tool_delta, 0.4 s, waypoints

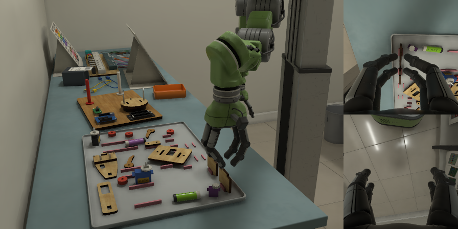R 343 712 1808, 0 100 0, -100 0 -6, 126, tips 18 -74 147, 18 74 147, -18 74 147, -18 -74 147. L 114 405 752, 0 100 1, -96 0 -27, 12, tips 19 14 147, 18 -14 147, -18 -14 147, -18 14 147. Base. Camera 1314, -1 36 93, 100 3 0

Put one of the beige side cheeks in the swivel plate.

R499500501t500500500i500500500m500500500r500500500 L503499544500501501501i500500500m500500500r500500500 B500500500
